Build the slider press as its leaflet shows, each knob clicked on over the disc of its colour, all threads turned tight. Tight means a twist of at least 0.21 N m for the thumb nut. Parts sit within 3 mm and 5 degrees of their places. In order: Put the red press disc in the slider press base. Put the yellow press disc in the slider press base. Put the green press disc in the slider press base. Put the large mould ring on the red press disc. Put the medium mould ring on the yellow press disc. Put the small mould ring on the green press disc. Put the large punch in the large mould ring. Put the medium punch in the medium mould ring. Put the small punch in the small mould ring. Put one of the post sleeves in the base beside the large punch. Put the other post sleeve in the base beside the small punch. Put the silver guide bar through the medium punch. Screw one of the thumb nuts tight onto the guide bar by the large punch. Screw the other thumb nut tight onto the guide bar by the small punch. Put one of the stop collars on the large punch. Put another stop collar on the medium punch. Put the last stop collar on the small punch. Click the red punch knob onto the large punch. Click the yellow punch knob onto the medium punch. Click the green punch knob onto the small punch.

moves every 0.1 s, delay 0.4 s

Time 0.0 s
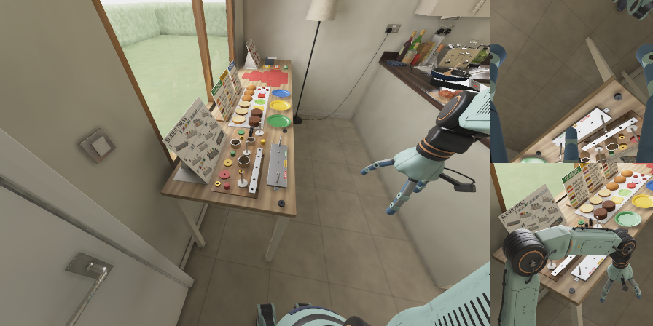C547 R611603320500600501400500500142t500418647i571541647m429541647e563512254 E500546

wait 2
B501498503
B502495506
B503493508
B504492510
B505490513
B506487515
B507485518
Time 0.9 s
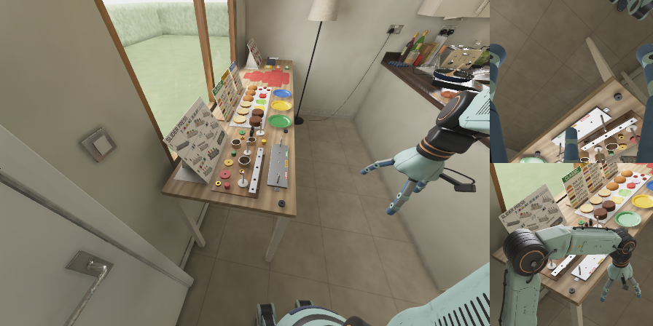C547 R611603320500600501400500500142t500418647i571541647m429541647e563512255 E500546

B508484520
B509482523
B510480525
B510478527
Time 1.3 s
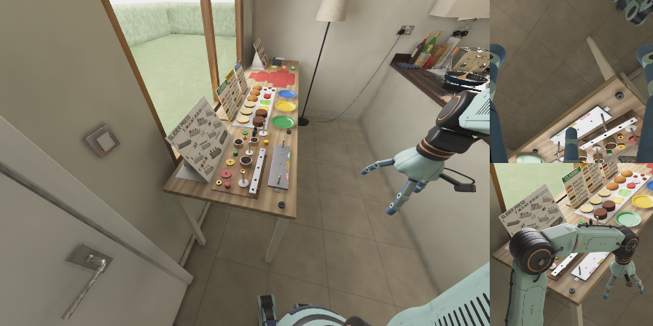C547 R611603320500600501400500500142t500418647i571541647m429541647e562512254 E500546

B511476529
B513474532
B514473533
B514472535
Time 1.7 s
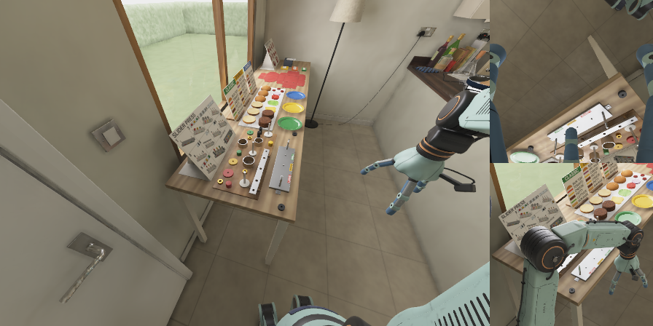C547 R611603320500600501400500500142t500418647i571541647m429541647e563512254 E500546

B514471537
B515469539
B516468540
B517467541
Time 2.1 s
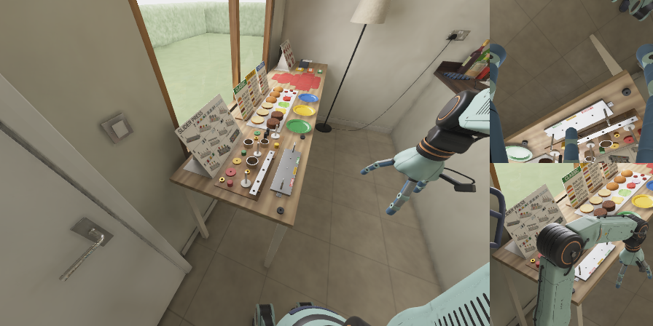C547 R611603320500600501400500500142t500418647i571541647m429541647e563512255 E500546

B518466543
B518465544
B518464545
B518463546
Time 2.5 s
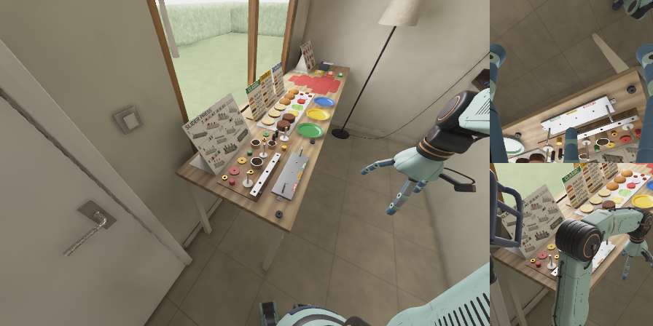C547 R611603320500600501400500500142t500418647i571541647m429541647e561512254 E500546

B519463546
B519462547
B520461549
B520461549
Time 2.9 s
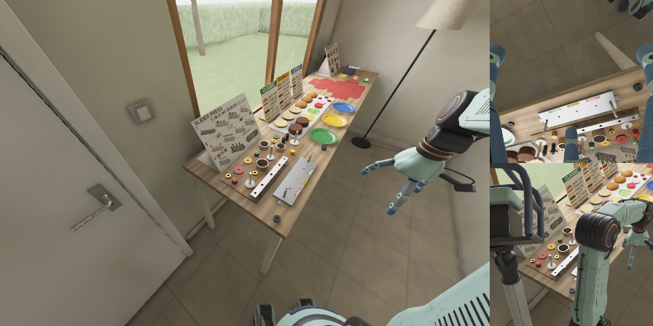C547 R611603320500600501400500500142t500418647i571541647m429541647e561512253 E500546

B520461549
B520462548
B520462548
B520461549
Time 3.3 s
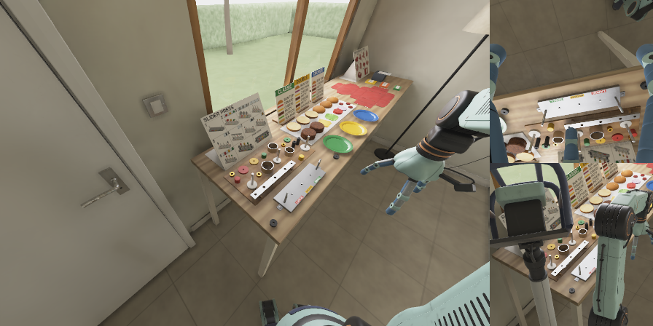C547 R611603320500600501400500500142t500418647i571541647m429541647e561512253 E500546

B519461549
B519462548
B519462547
B519463546
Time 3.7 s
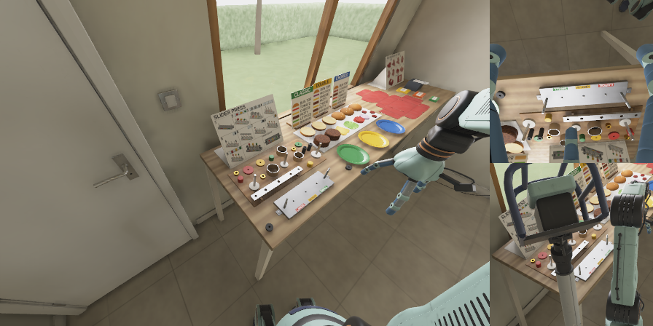C547 R611603320500600501400500500142t500418647i571541647m429541647e561512253 E500546

B519463546
B518464545
B518464544
B517466543
